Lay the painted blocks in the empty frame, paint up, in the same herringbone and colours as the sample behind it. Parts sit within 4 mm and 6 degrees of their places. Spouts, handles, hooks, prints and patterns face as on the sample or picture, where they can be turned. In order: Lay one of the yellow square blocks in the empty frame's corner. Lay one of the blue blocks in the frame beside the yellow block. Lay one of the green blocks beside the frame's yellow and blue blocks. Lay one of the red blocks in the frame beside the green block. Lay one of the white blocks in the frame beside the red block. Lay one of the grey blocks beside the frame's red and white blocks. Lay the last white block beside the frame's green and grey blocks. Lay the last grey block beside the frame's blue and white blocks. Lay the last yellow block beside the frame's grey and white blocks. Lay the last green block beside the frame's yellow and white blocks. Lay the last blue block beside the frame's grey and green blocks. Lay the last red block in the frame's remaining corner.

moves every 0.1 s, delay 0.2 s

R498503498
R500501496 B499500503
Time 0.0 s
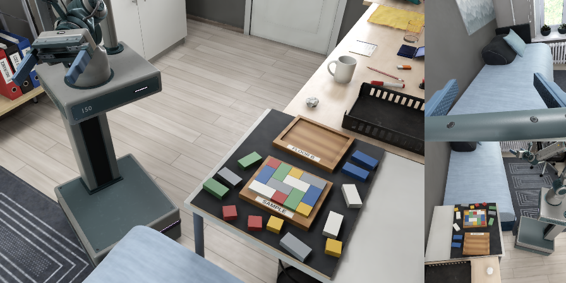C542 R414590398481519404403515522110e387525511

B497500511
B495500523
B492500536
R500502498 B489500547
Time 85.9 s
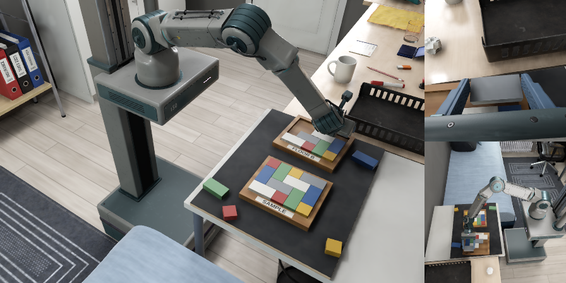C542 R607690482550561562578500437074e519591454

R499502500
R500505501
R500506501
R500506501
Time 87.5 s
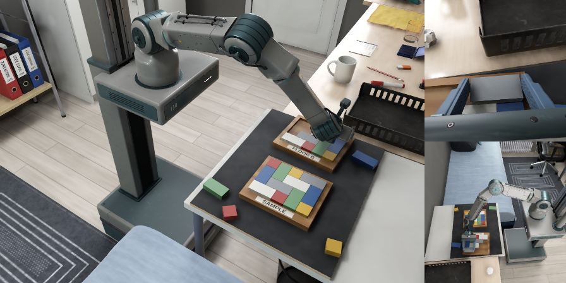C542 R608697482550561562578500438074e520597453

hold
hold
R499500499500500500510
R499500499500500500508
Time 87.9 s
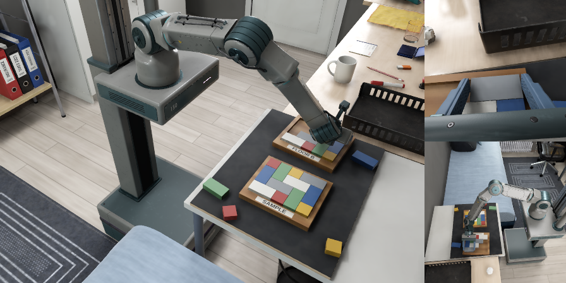C542 R607699481550561562578500437074e520598453

hold
R500500500
hold
hold
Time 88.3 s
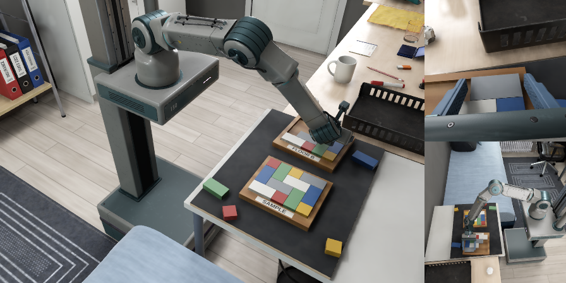C542 R607699481550561562578500437082e520598452

R500499500
R500491500
R499483498500501500467
R496476491500504500500e488480495
R493474480500507500500e481478490
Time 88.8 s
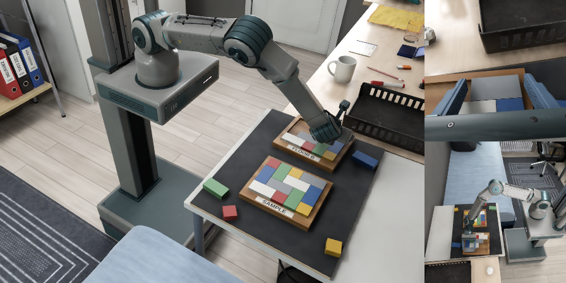C542 R607696481550561562578500437060e519595453

R488479466500510500500
R484488456501512500500
R482495450501514500500
R482499449501516500500
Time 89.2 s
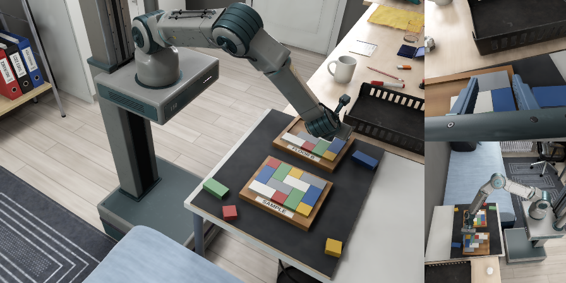C542 R602688469558561555569500427049e510587448

R483500450500518499500
R482501450500518499500
R482501450500519500500
R483501451501519500500e466504480
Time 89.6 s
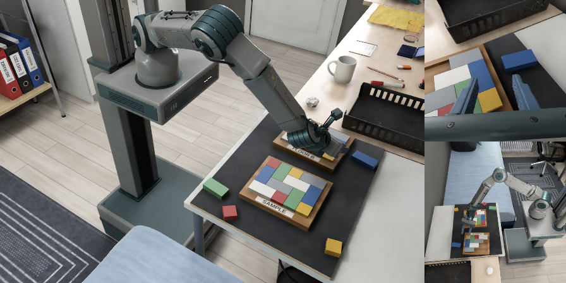C542 R594687449570560540549500413049e498586439

R484501453501519499500
R483501453500519499500
R482501453500519500500
R482501453500519500500
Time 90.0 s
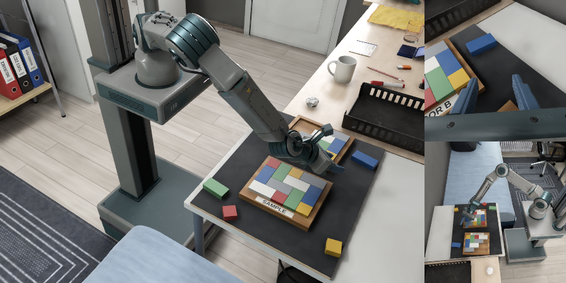C542 R587688429578559520524501403049e483589432

R482501451500519499500
R482502451500518499500e442547477
R481501451500518500500e438559480
R481500448500518500500e448558487
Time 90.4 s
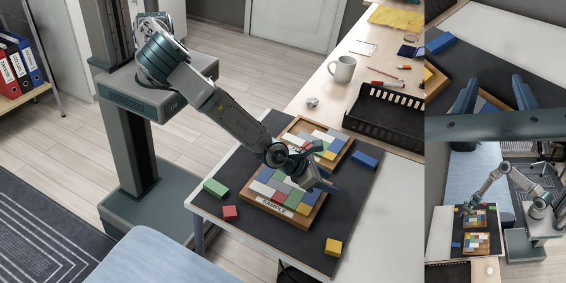C542 R579688410581559499499501400049e465599425

R481500448500517499500e462542495
R483503449500515499500e478532498
R485506454500513499500
R489505460500510499500
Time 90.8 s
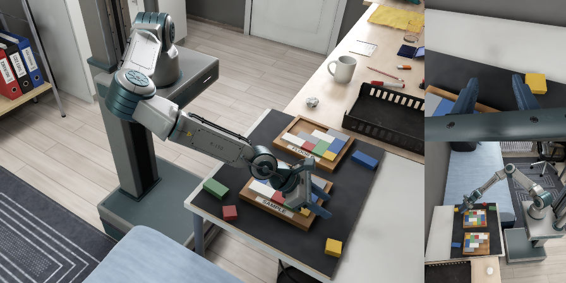C542 R571689390579558480475501403049e448617422

R495512473500507500500
R502513485499505500500
R503510494
R501504498500501500500
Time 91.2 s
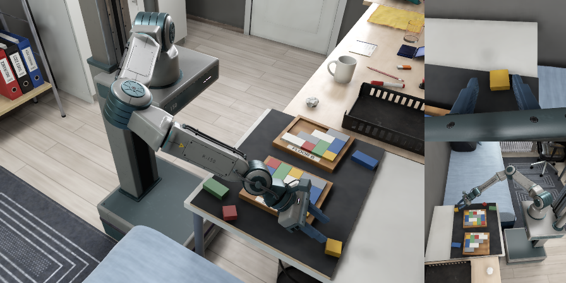C542 R568693378576558471464501407049e448623422

hold
hold
R500500500
hold
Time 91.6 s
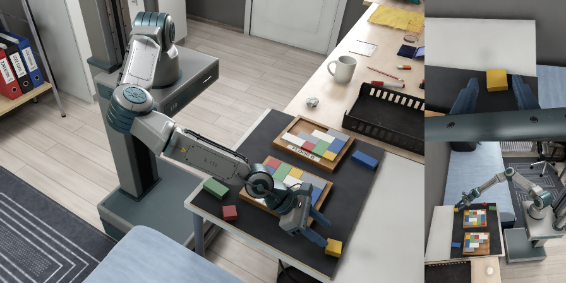C542 R568694377576558471463501407049e448625422

R504502498
R513507495500499500500
R518511493
R518513494e528499501
R512514496e520502502
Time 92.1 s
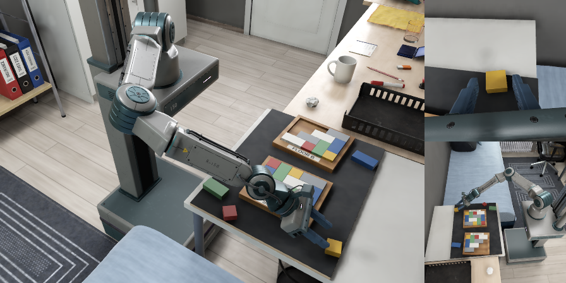C542 R571696376576558471464501407049e455623422

R506513497e514505501
R503509498e506505501
R500505500e502504500
Re498503500
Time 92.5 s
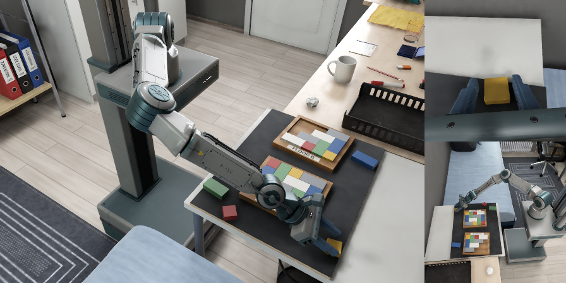C542 R575701374576558471464501407049e461624422

Re498501500
R500500500500500500485
hold
hold
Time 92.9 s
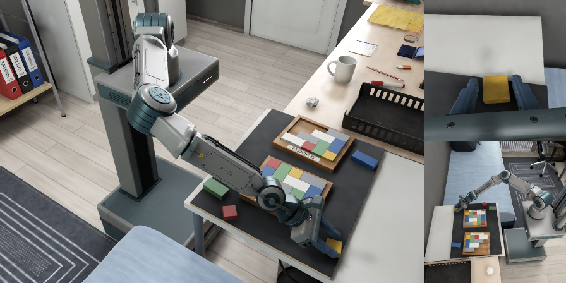C542 R575702374576558471464501407046e461625422

hold
hold
R500499500500500500497
hold
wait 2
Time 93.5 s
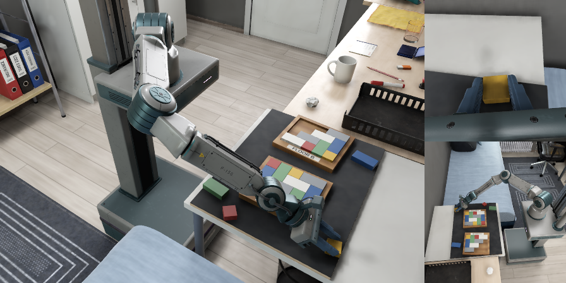C542 R575702374576558471464501407036e461625422

R500500500500500500506
hold
hold
hold
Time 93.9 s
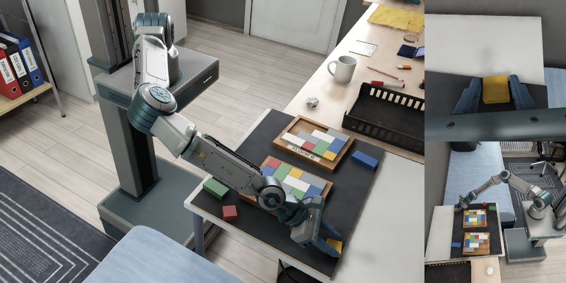C542 R576702374576558471464501407042e461625422

R500499500
R500498500
R500497500500500500492
hold
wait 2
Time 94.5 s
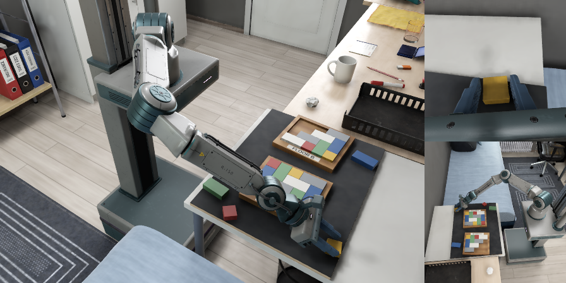C542 R576701374576558471464501407042e461624422

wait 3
R500500500500500500497
hold
hold
R500492500
R500482501
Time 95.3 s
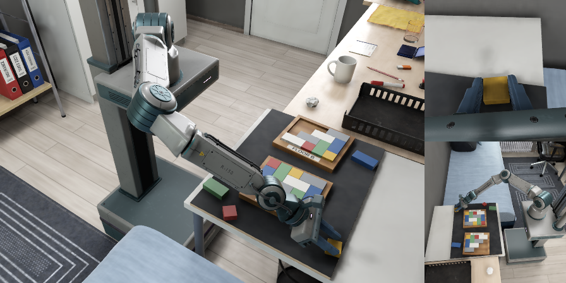C542 R576701374576558471464501407036e461624422

R501472506
R502469513500501500500
R504474528500502500500
R505481541500503500500
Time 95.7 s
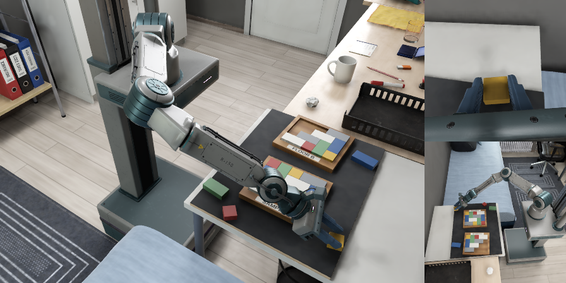C542 R576691376576558471464501407036e458619422

R507489549500503500500
R508494551500503500500e494528502
R508498552500503500500e499529503
R507500552500504500500e503528504
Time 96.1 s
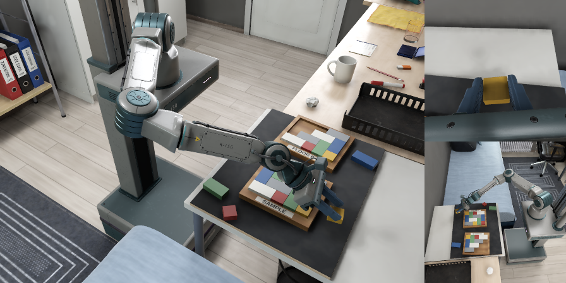C542 R579685394575558467460500408036e451630422

R507501552500504500500e510526505
R508501553500504500500e515522505
R508501553500504500500e520510503
R508501553500505500500e527501502
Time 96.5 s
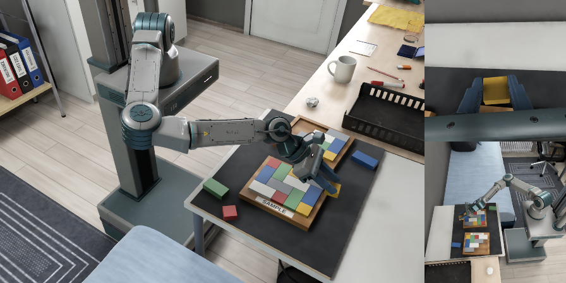C542 R583685415573557463455500411036e455641424

R508501552500505501500e533494502
R508501552500504501500e537493504
R507501552500504501500e540488505
R507501552500504500500e545488509
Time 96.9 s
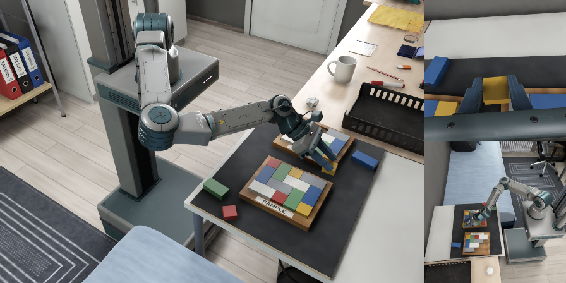C542 R587685437570558458449500414036e467640425

R507501552500505500500e549485512
R508500552500504500500e550488516
R507500553500504501500e552487520
R507500552500504501500e553485524
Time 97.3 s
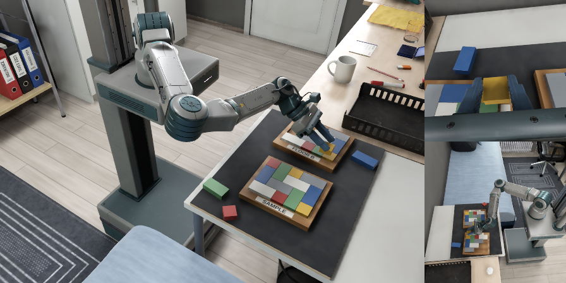C542 R591686458568557454444501417036e486634429

R508501552500503500500e555476529
R507503550500503500500e554474534
R506504544500503500500e546478533
R505507536e537484531
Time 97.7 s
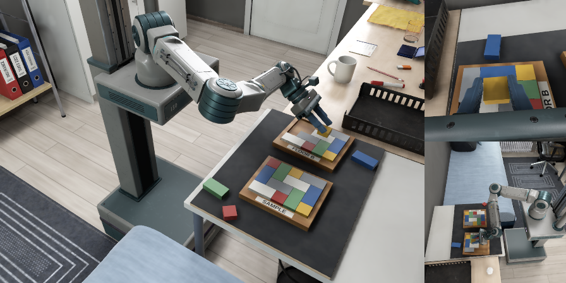C542 R594686479565558451440501420036e509626439

R503511522500501500500e526485523
R501513510e517487517
R500509502e509494508
R500503500
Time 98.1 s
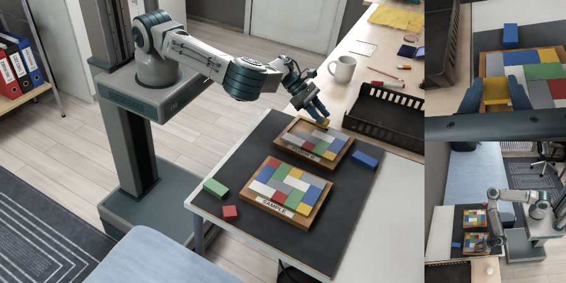C542 R596690489565557449438501422036e521620449

hold
hold
R500500500
R502501500500501500500
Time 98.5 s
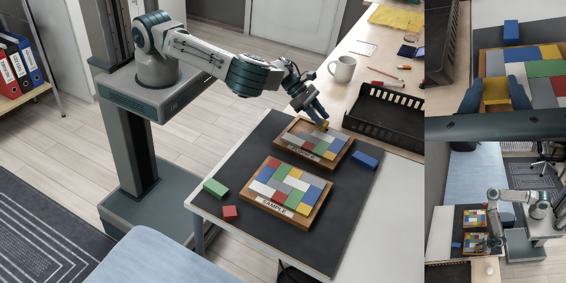C542 R596691489565558450438501421036e521619449

R503503500
R503505500
R501506499
R500506500
R500506500
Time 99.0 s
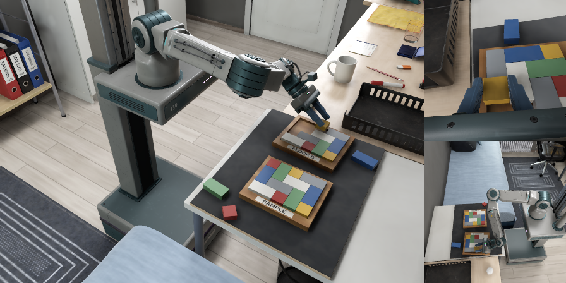C542 R597693489564558449437501422036e522621450

R500506500
R500505499
R500505499
R501504497
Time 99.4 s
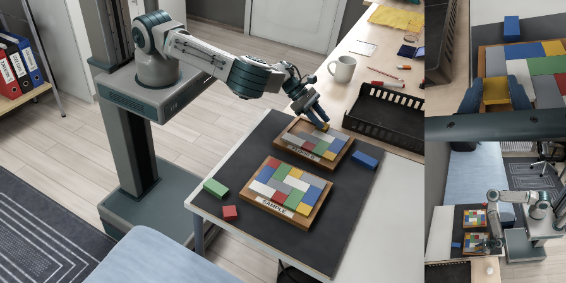C542 R597695489564558449437501422036e522622451

R501503497
hold
hold
hold
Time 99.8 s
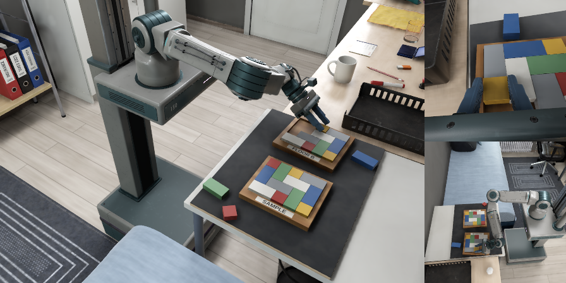C542 R598697488564558449438501422036e522622450

R500500499500500500507
hold
hold
hold
hold
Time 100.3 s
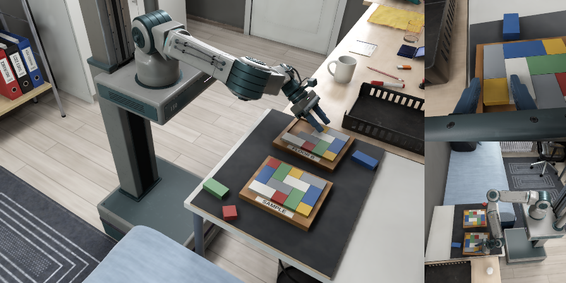C542 R598697488564558449438501422043e522622450

hold
R499491500500501500500e499498499
R497482499500502500540e498492497
R487477492500506500540
R476479484500510500538e493478493
R465486476500514500500e494469496
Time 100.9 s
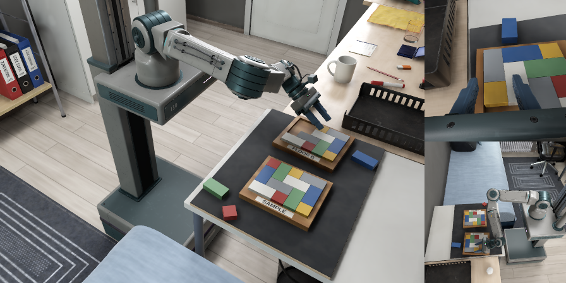C542 R595691487562558447435501424081e521619449

R459492472500518501500e495468498
R457497472500520501500e497472501
R459499473500520501500e499474504
R461501475500520501500e501474507
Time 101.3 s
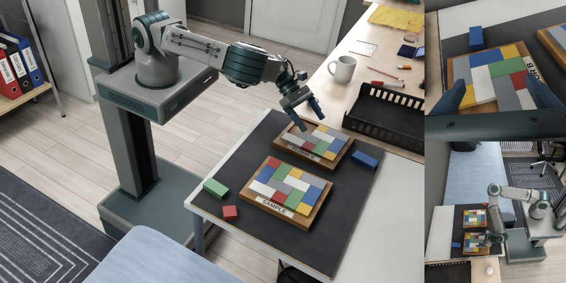C542 R580687477548558435419501441088e518608448

R463501476501521501500e501475508
R465501477501521500500e501476509
R466501478501521500500e499481506
R466501479500520501500e497483503
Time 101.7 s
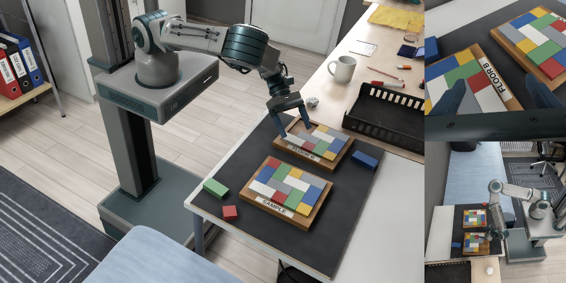C542 R564687467528559424406501466088e518597451

R466500478500520501500e494488499
R467500479501520501500
R467501479501521500500e490492493
R467501479501520500500e491489496
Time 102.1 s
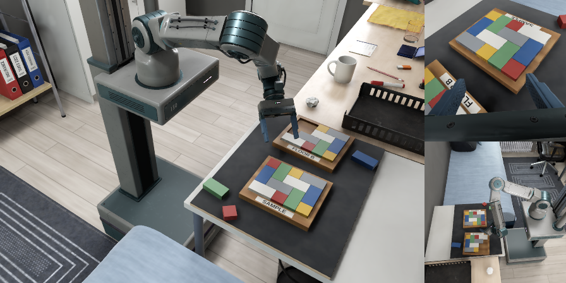C542 R550687459506560420400501493088e516592450

R466500479500520500500
R465500478501520501500
R465501477501520500500
R464501477501520500500e477500482
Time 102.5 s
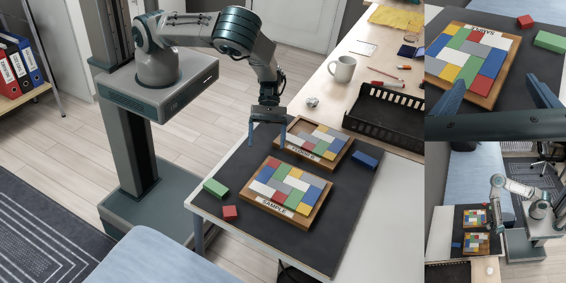C542 R536688451483561422402500521088e511589447

R463501477500520500500e474501480
R460502474501520500500e471499481
R458502473501519500500e468497482
R459504473500517500500e469498483
